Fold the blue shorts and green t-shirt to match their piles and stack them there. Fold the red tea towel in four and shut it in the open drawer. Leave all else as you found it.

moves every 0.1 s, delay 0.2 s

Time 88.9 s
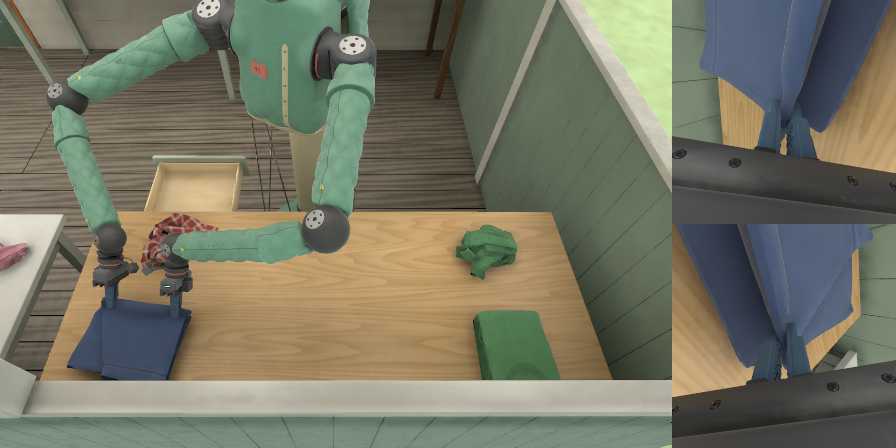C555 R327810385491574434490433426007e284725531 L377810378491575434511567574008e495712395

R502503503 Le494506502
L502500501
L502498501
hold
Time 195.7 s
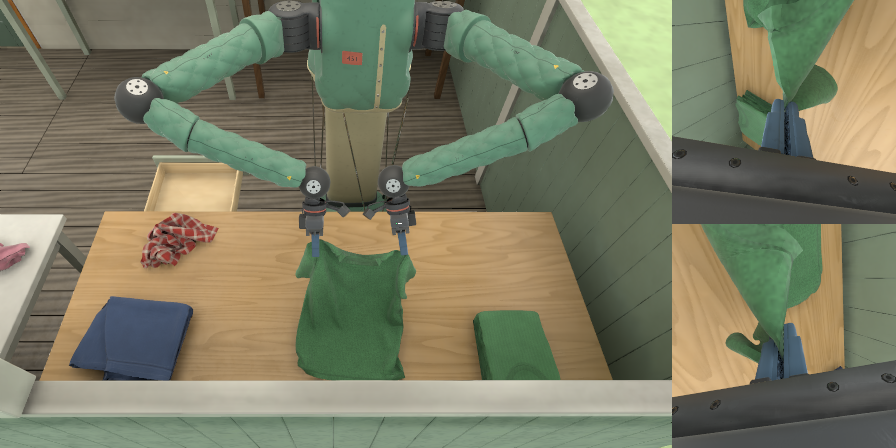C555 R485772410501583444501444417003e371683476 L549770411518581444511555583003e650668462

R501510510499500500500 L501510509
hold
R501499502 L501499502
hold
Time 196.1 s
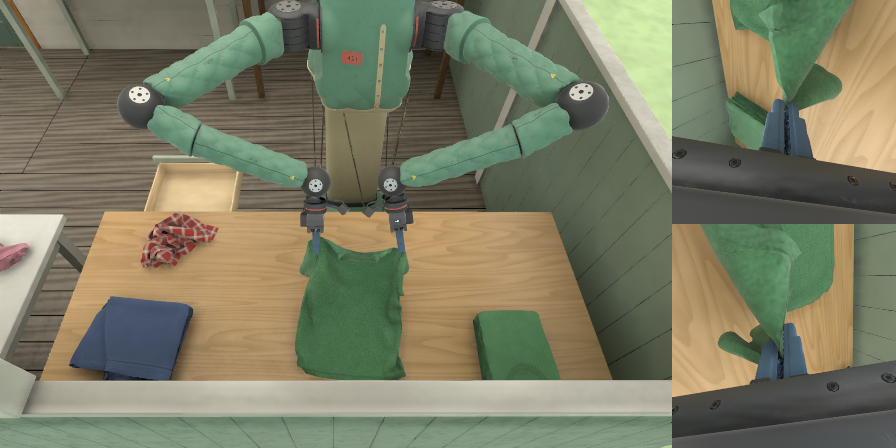C555 R485777415501582443501443418003e371687476 L549776415518580443511556582003e650672461

hold
hold
hold
hold
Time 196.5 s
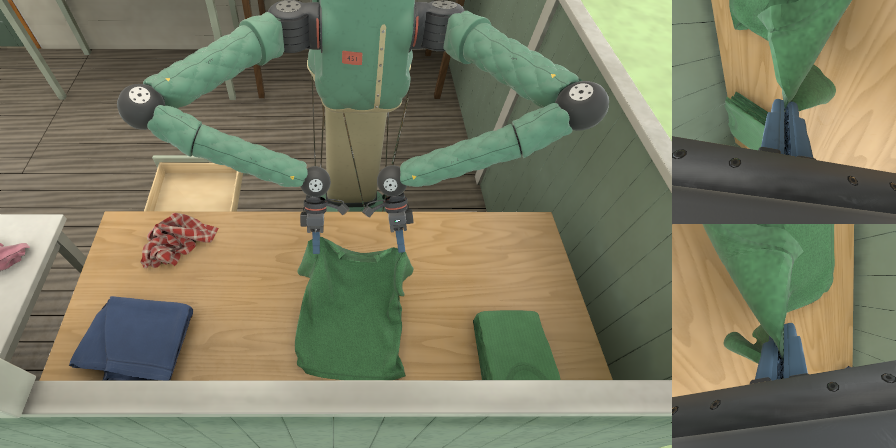C555 R485777415501582443501443418003e371687476 L549775415518580443511556582003e650672461

hold
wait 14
R501500502503500501500 L501500502502500499500
R501501503506499502500 L501502503506500497500
R501503504510498503500 L501504504510499496500e488497494
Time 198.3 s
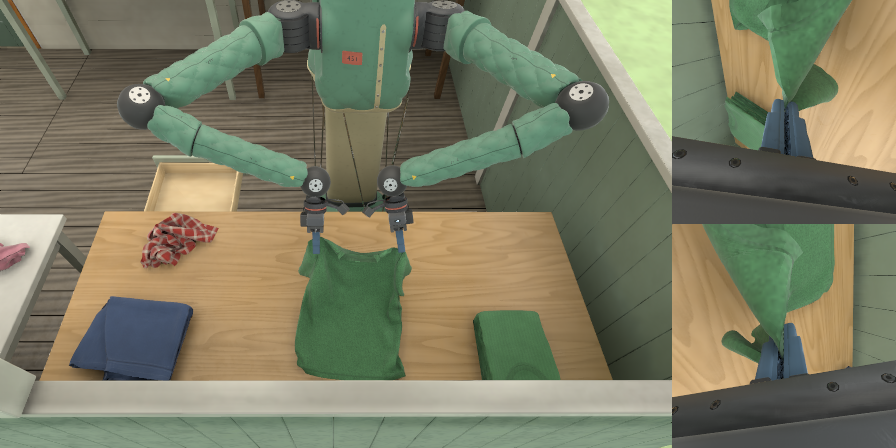C555 R485777415500583444501444417003e371687476 L549776416518581444511555583003e650672461

R501505506513498503500 L501505505513498495500
R501505506514499503500 L501505506514498494500
R500504506514499503500 L501505507514499494500
R500504507514498503500 L501505507514499494500
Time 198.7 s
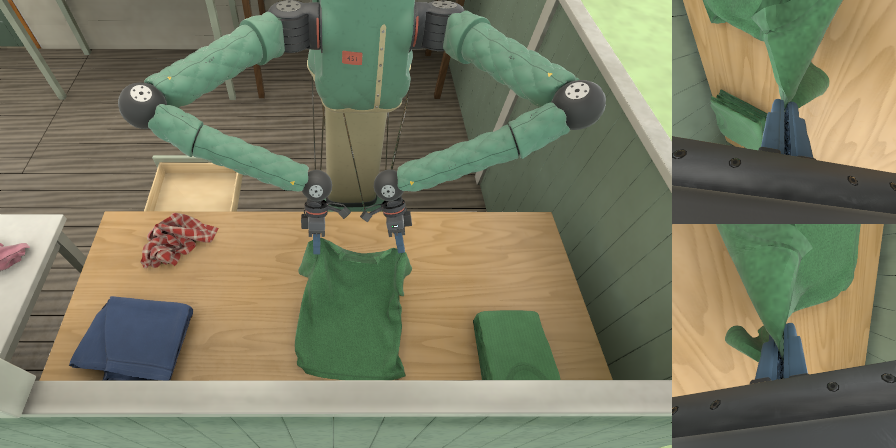C555 R485780416498591459505459409003e374684474 L549778417525588459513539591003e645670459

R501504507514498503500e513495489 L502504507514498494500
R501504507514498504500 L502504506514498494500
R501504506514499504500 L501504506514498494500
R501504506514499504500 L501505507514498494500
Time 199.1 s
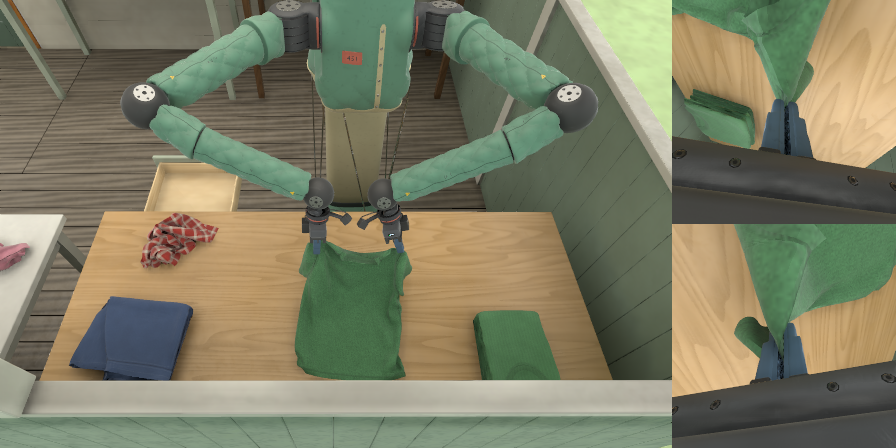C555 R485782419494597478509479403003e378681470 L550780419534592479513518598003e640670456

R501503506514498503500 L501504506514498494500
R500503506514498503500 L501503506514499494500e483510492
R500503507513498503500 L501503506514499495500e481509492
R501502506511499503500e515504489 L502502506511498495500
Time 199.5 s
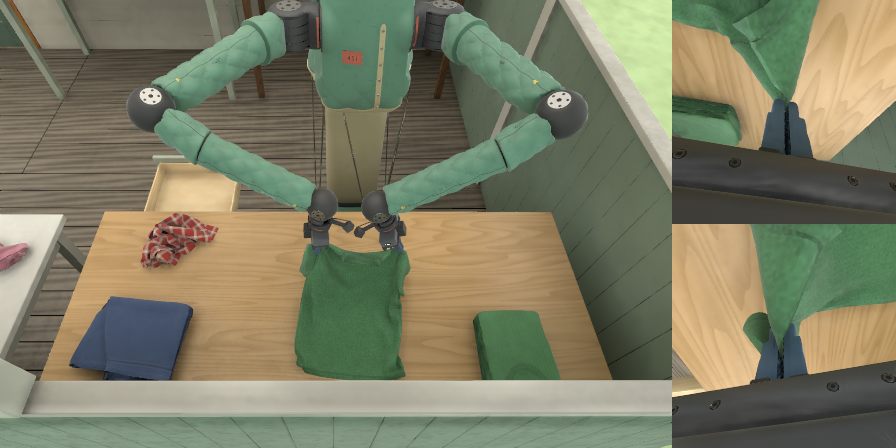C555 R484785421489599498512500401003e382682467 L550783421542591499511496599003e634673453

R501501504508499502500e514503490 L501501505508499496500
R501499503504499501500
hold
hold
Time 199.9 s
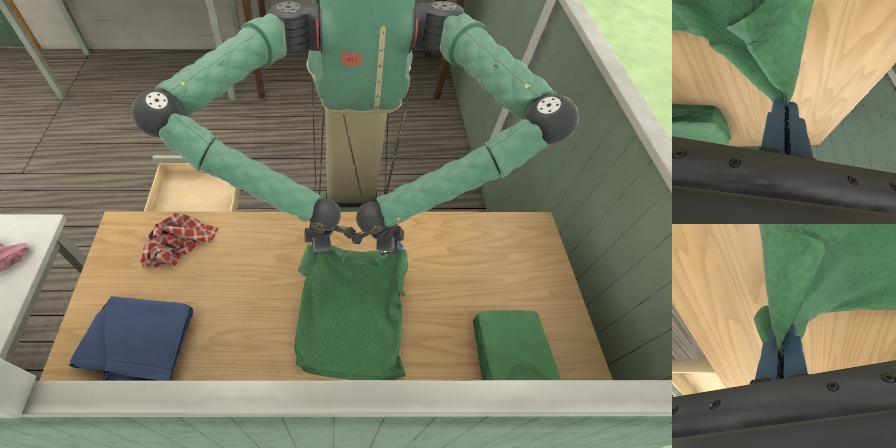C555 R484786422486599510514512402003e385682465 L550784423547588511510483598002e629674452

hold
hold
hold
hold
hold
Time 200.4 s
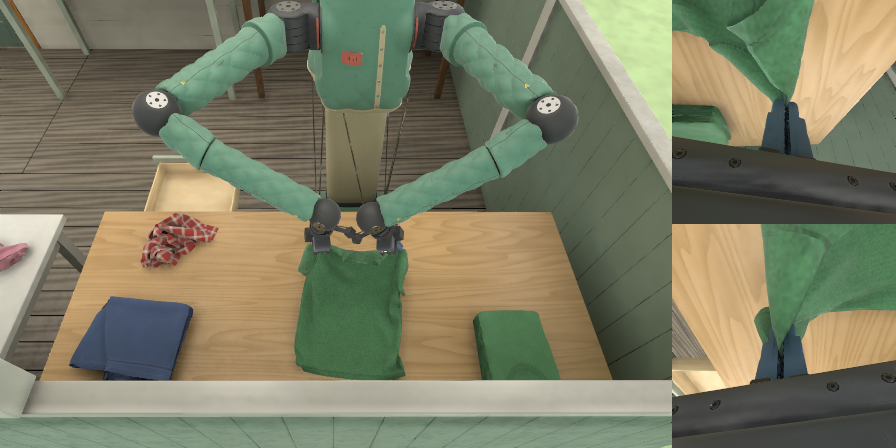C555 R484786422486599510514512402003e385682465 L550784423547588511510483598002e629674452

hold
R502499502 L502500502
R504501505499501500500 L504505505499500502500
R507504508498501500500 L507512508498500503500
R510508513496501499500 L510519513496500505500
R511512518495501499500 L510524517495500507500
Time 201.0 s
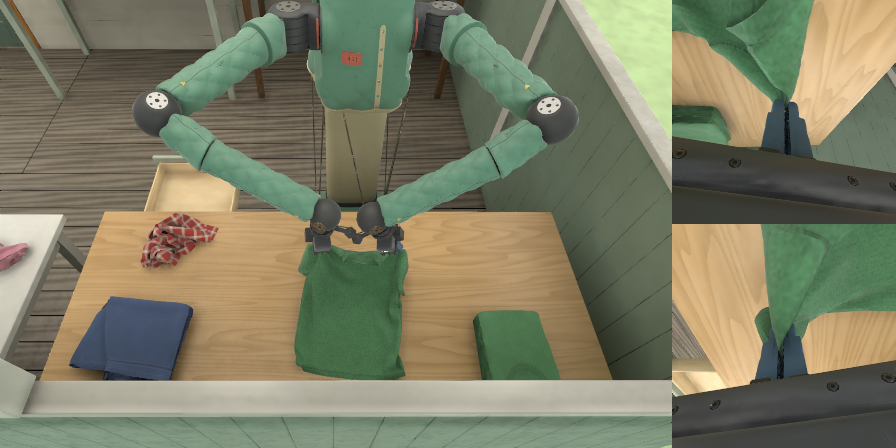C555 R485786423487599509513511401003e386682464 L550786424545589510510484598002e632675452

R508514520494501498500 L507525520494501508500
R504515520493501498500 L503525521493501507500
R498517520490501498500 L498523521490501508500e511517504
R493519521487501498500 L494522522487501509500e510516504
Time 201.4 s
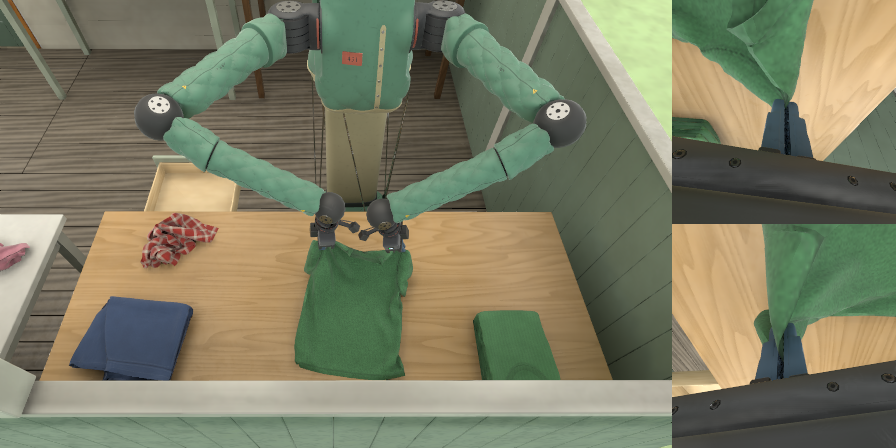C555 R488792430489599502512503401003e384686465 L554796431537593502512493599002e640682455

R488520521485500497500e484515512 L490519522484501509500e506517502
R486521521484500497500e481518515 L489519524484500509500e505522501
R489520520484501497500e485520513 L490516523484500509500e506522502
R494522520484501497500 L494517522484500509500
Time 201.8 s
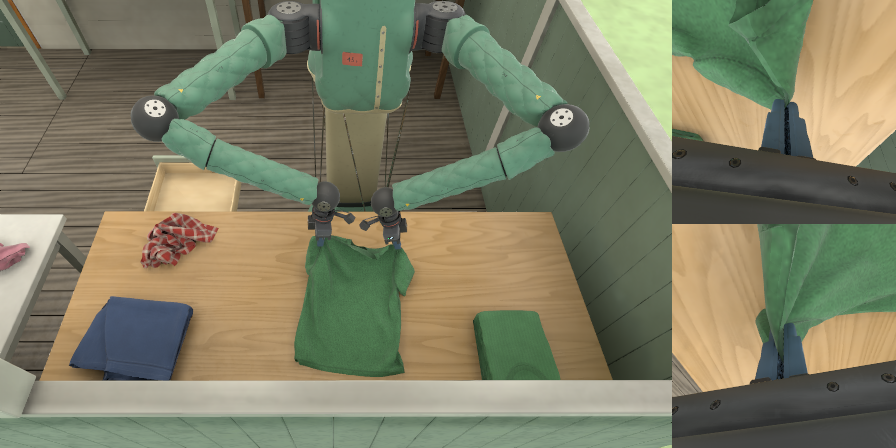C555 R485801438493598483511483402003e377692471 L550806440525595482513515598002e644688457

R498520518484501496500 L497515520483500509500
R501519517483502496500 L500514519483499509500
R502518517483503496500 L501512519483499508500e515540512
R502518518483503496500 L501512519483499508500e517549517
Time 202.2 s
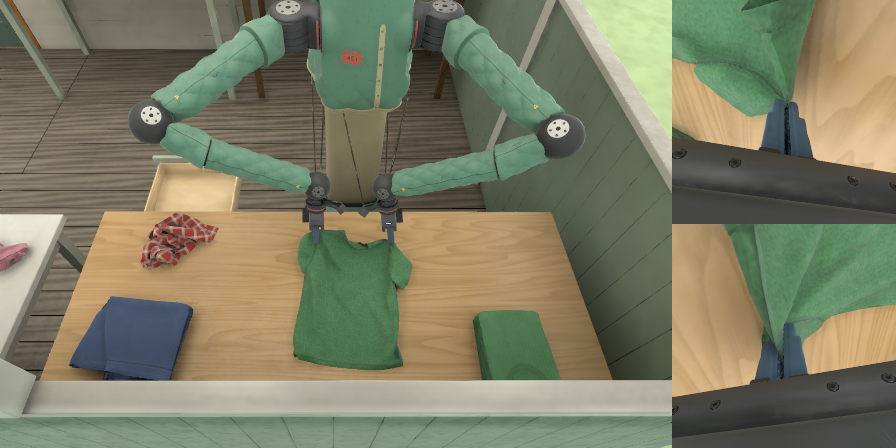C555 R482810446497592461507461408003e372704476 L548813448513591460509539592003e648700460

R503517519483502497500 L503513520483500508500e519552522
R505515520483501498500 L504512520483500507500e520553526
R506512518485500499500 L505510518486500505500e515543522
R506507513489500500500 L505507513489500504500
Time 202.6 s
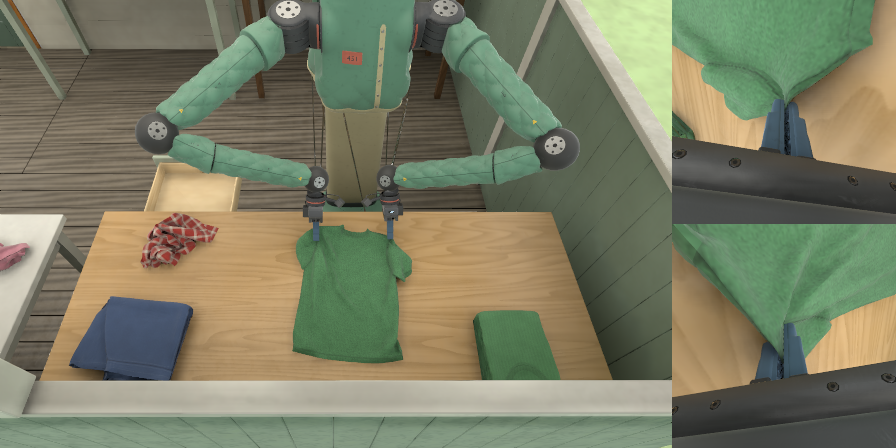C555 R483818454500579439501439421003e372719480 L548819456504579439502561579003e656721469

R503503506 L503503506
R501501502
hold
hold
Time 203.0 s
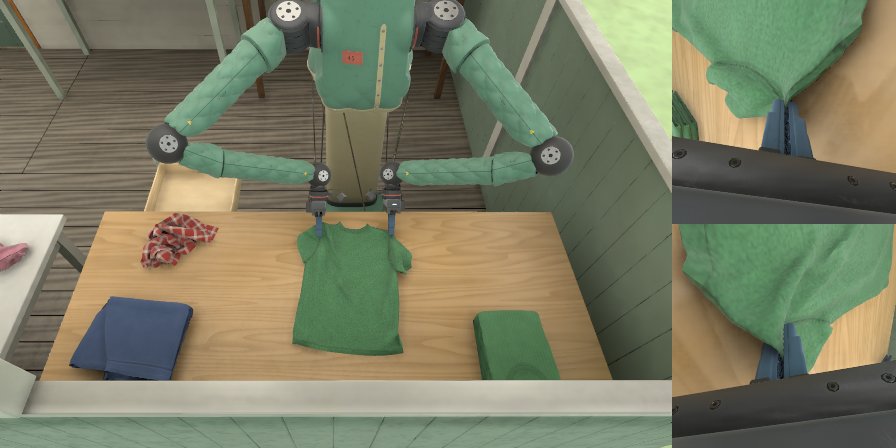C555 R484821458500571430501430429003e374726480 L550821461501571430499570571003e658728472

hold
R501498501499500500500
hold
hold
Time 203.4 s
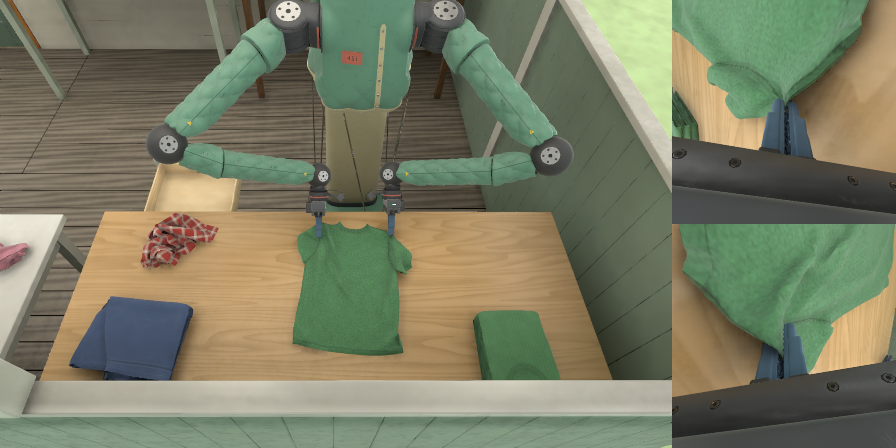C555 R484821458500571430501429429003e374726480 L549821461501571430499570571003e658728472

R499500498499499500500 L501500501499500500500
R497501496498499501509e496503505 L501501502
R496500495496498502500e497504505 L501501503
R497500496496498502510e499503502 L501501503500500500508
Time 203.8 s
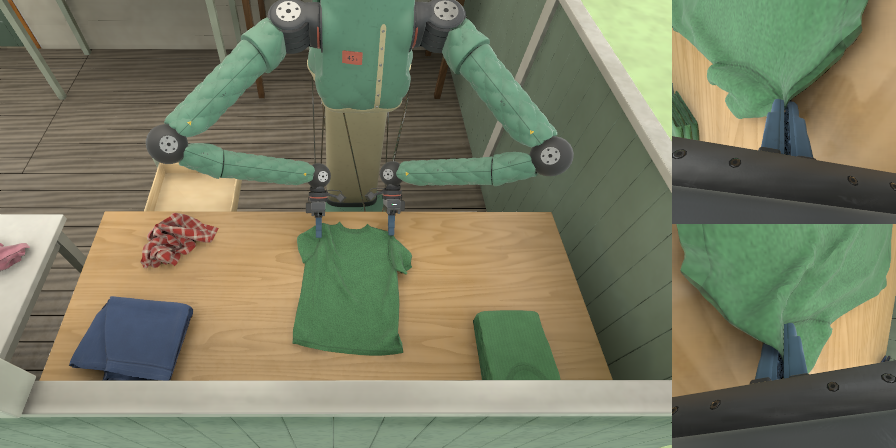C555 R484822457501570428502428430003e373727481 L550822461501571429499571571003e658729472

R499499498497499501507 L501500502
R500499500499500501505 L501499502500500500516
R500498501 L501498501
R500497502500500500511 L501499503501500500504
